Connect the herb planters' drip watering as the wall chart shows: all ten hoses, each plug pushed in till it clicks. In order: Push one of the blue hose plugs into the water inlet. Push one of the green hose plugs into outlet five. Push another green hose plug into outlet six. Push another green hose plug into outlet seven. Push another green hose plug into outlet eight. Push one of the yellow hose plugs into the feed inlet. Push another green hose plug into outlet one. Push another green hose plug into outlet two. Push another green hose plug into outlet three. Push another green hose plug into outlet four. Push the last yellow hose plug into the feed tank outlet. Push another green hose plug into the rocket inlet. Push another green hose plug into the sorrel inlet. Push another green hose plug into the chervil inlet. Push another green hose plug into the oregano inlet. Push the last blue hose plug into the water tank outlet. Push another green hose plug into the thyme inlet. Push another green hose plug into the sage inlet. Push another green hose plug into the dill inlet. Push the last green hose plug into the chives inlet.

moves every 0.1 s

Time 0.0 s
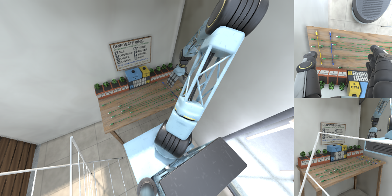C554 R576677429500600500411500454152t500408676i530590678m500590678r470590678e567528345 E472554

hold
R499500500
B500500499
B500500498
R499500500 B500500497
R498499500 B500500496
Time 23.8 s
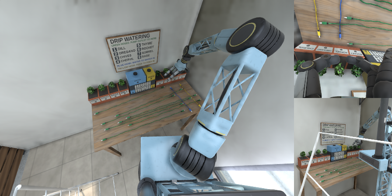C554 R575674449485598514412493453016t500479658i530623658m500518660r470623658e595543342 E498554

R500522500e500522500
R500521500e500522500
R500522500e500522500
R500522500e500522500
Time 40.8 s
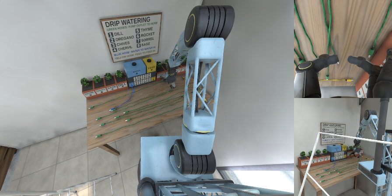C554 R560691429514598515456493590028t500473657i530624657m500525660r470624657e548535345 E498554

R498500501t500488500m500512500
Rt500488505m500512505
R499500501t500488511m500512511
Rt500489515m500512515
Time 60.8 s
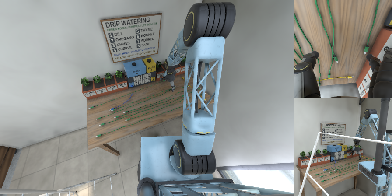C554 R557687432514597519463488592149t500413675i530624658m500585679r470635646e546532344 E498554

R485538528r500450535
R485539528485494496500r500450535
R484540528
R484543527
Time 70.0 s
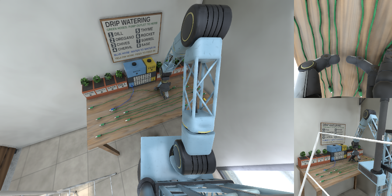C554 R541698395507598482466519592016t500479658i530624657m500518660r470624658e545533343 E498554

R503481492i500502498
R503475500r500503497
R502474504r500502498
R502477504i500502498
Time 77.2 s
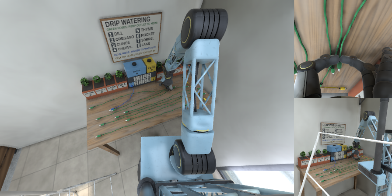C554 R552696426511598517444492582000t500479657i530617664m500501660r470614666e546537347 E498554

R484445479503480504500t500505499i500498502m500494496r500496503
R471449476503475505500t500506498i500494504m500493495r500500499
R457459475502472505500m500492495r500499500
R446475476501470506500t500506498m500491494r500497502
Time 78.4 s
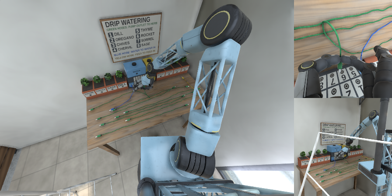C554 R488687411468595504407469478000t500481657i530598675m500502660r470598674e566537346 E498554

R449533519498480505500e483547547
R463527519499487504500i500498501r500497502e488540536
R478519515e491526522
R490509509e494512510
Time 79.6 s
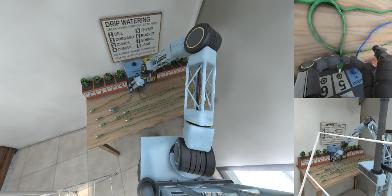C554 R474698418464593497413465465000t500481657i530595676m500502660r470595676e560553361 E498554

hold
hold
hold
R500499501
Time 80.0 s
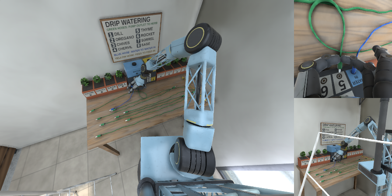C554 R474698418464593497413465465000t500481657i530595676m500502660r470595676e560553361 E498554

R500498503499498499500
R500498505498496499500
R500498506498495499500
R501498506498496500500
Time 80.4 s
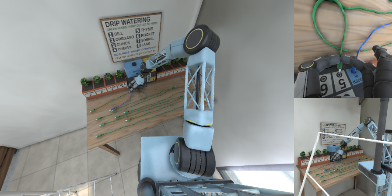C554 R475697420465594493415466461000t500481657i530595676m500502660r470595676e560555362 E498554

R500497506499497500500
R500499505499497500500
R498499506
R498499505
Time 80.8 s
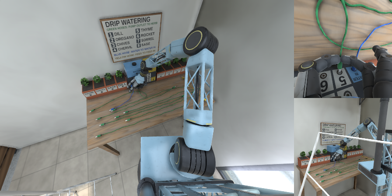C554 R474696423466593491416465459000t500481657i530595676m500502660r470595676e560558364 E498554

R498498505
R498497504502501500500
R498496503503501501500
R497494504504501502500
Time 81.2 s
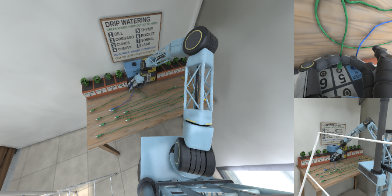C554 R474696424465593493416465459000t500481658i530595676m500502660r470595676e560557364 E498554

R498494505504501502500
R497495506504501502500
R497496506504500502500
R498497507
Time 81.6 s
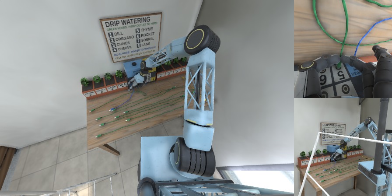C554 R473694425463593497416465458000t500480658i530595676m500502660r470595676e560556363 E498554

R498497509502500501500
R497498510
R496498512
R496498510
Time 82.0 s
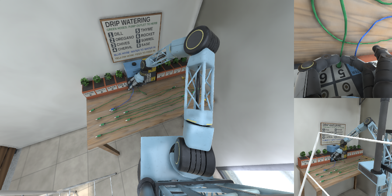C554 R472694427463593497416465458000t500480658i530595676m500502660r470595676e560557364 E498554

R496498510502500501500
hold
hold
R498499506m500487490
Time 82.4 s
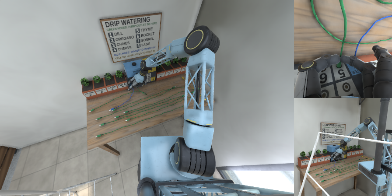C554 R472694427462593498416465459000t500480658i530595676m500502660r470595676e560557364 E498554

R499499502t500507496i500508496m500495494r500509495
R501500499t500502498i500520489m500508498r500522487
R502499496t500499499i500520488m500516500r500522486
R503498493i500516489m500517501r500516489
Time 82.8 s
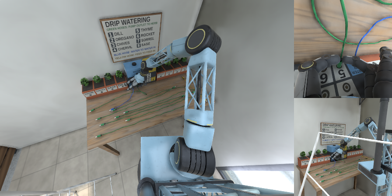C554 R473694425462592499416465458008t500480658i530614666m500511659r470615665e562556362 E498554

R504497489i500512490m500511502r500512491
R508491478500496499500i500509492
R512483466501492498500i500506495r500505496
R511479454503483497500
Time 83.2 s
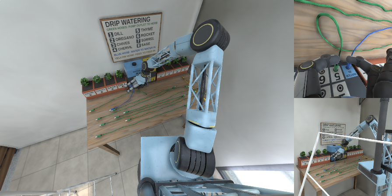C554 R477689415463593497419467451016t500479657i530624657m500519660r470624658e564550358 E498554

R506481449503475496500
R499485450504470496500
R494488452504469496500
R491492454504468496500
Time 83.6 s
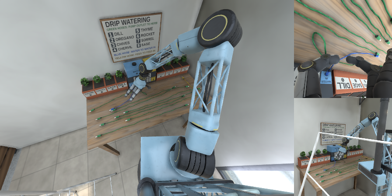C554 R476684394471595490445475420016t500479657i530625657m500519660r470624657e566541350 E498554

R488494457504469497500
R485497458505469498500
R483498459505469498500
R481500459506469499500
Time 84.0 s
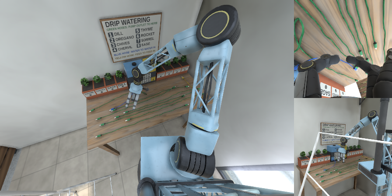C554 R470682377480597487485483403016t500479657i530625657m500519660r470625657e563538348 E498554

R478503459506470500500
R475508457505470501500
R471514458505471501500
R472520467504478501500
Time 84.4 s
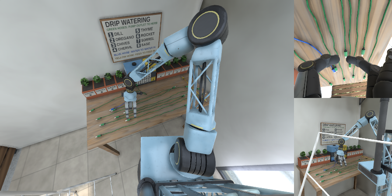C554 R459687360484598487527492404016t500479657i530625657m500519660r470625657e554539349 E498554

R477521477502486501500
R487514488501494501500
R495505496500498501500
hold
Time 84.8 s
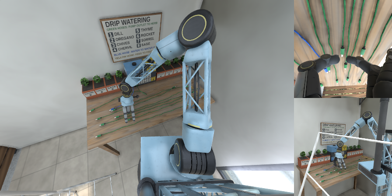C554 R454691356484598487535493407016t500479657i530625657m500519660r470625657e547542352 E498554

R501500501500500500500
R501503500
R504515499
R507529499
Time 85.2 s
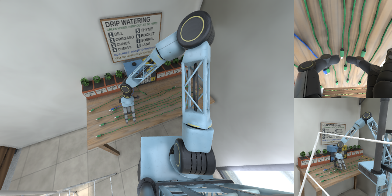C554 R455695356485598487535493407016t500479657i530625657m500519660r470625657e546543353 E498554

R506532499
R503524499
R501512499
hold
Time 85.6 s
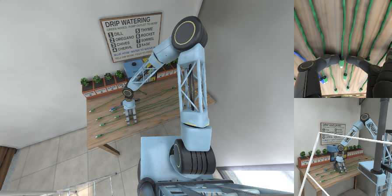C554 R456703356484598487535493407016t500479657i530625657m500519659r470625657e542547357 E498554

Rt500503501m500501501
Rt500505501
Rm500501501
Rm500501501
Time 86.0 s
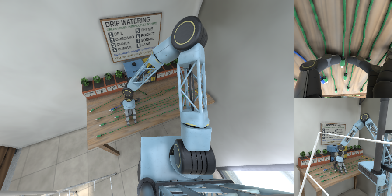C554 R456703356484598487535493407013t500483657i530625657m500520659r470625657e542547357 E498554

Rt500503500
Rt500503500m500501501
hold
Rt500503500
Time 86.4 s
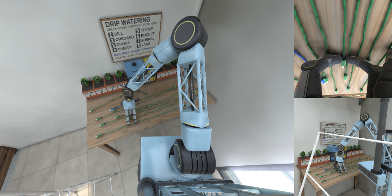C554 R456703356484598487535493407012t500485657i530625657m500520659r470625657e542547357 E498554

hold
Rt500503500m500501501
hold
Rt500503501
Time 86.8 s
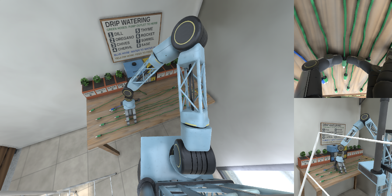C554 R456703356484598487535493407010t500487657i530625657m500520658r470625657e542547357 E498554

Rm500502502
Rt500503501
Rt500500499i500499501m500498500
Rt500501498i500495504m500496499r500496503
Ri500493506r500495504
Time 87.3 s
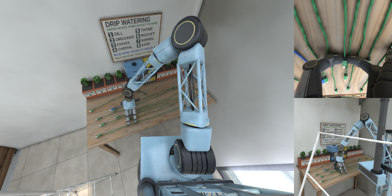C554 R456703356484598487535493407008t500488657i530624658m500520658r470624658e542547357 E498554

Rt500501499i500493506r500494505
Ri500495504r500494505
Ri500496503
Rt500501500i500496503m500497500r500495504
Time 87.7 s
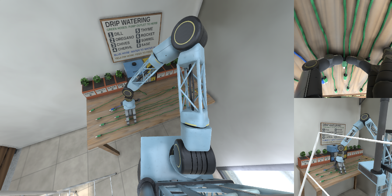C554 R456703355484598487535493407007t500488656i530617663m500518658r470616664e542547357 E498554

R501494501500501500500t500502499i500495504m500496499r500496503
R502480502499503500500i500494504m500495499r500496503
R506461506498510499500t500503498i500495503m500494498r500496502
R512446512497520498500t500504498i500495503m500494498r500495503
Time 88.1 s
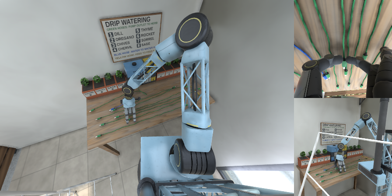C554 R458696356484598487529492405006t500488657i530611667m500517658r470611667e547543353 E498554

R519444522495527498500t500505498i500493504m500493497r500495503
R526455531494530498500i500493504m500492497r500493504
R531471540493531498500t500506497i500494504m500491496
R532486543493531499500t500506497i500496502m500490496r500495503
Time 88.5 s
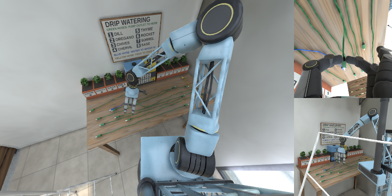C554 R467677368482597487489485402005t500488657i530604671m500517659r470604671e559533342 E498554

R532497546493531500500t500507496i500497502m500489495r500496502
R531506546494531500500t500508496i500497502
R528512547494531501500i500497502m500488493r500496502
R525516547495531502500t500509495i500496502m500487493r500496502
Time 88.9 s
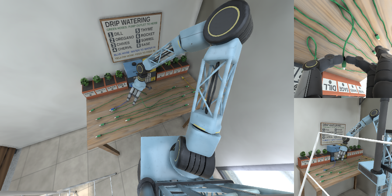C554 R479678387476596487448476418002t500490657i530601674m500515658r470600673e567536344 E498554

R524521550495531502500
R521524552495531503500t500506497i500497501m500492497r500496502
R516527553496528503500t500497502i500526482m500503504r500527482
R509519536498517502500t500498502m500500504
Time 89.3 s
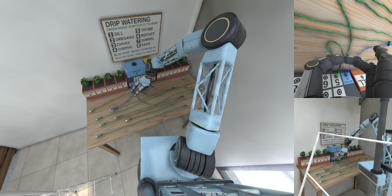C554 R488688408467594492420468450000t500492656i530602673m500511657r470602673e571545352 E498554

R502508514t500499502m500499503
R499500500502501500500m500497501
R500499499m500495500
Rt500500499m500498500
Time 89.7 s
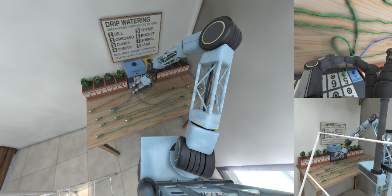C554 R489690412466594494417468455000t500490658i530624657m500511660r470624657e571547354 E498554

R500500500500500500500t500502498i500497503m500497498r500496503
Ri500495504r500493506
Rt500503499i500493505r500493506
Ri500492506r500493506
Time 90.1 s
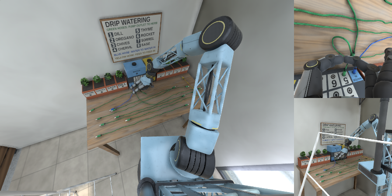C554 R489690412466594494417468455000t500490658i530619661m500510660r470619662e571547354 E498554

Ri500495504r500494504
hold
Ri500496503m500497499r500498502
Ri500496503r500498502
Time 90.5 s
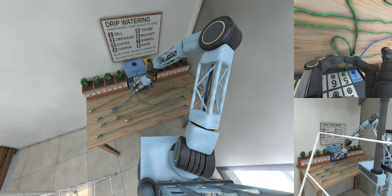C554 R489690412466594494417468455000t500491658i530614665m500511660r470613666e571547354 E498554

Rt500501499m500498499r500497502
Rr500502498
hold
hold
